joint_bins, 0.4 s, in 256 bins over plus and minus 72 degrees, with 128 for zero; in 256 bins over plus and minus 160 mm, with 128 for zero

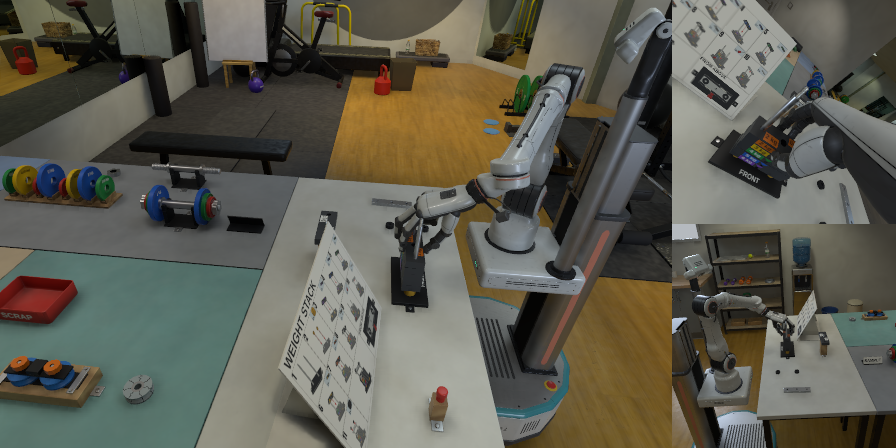R joints -60 -12 125 -70 67 68, 410 307 136, 15 -8 -99, 99 -3 15, 44, tips 29 57 175, 42 122 180, 8 123 178, -14 53 83, -30 54 77. Torso joints 408. Base. Camera 580 1229 807, 6 -83 -56, -100 -9 3

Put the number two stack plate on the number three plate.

128 128 128 128 128 128 112 119 103 138 130 148 128 129 154 130 128 128 128 128 128 128 128 128 128 128
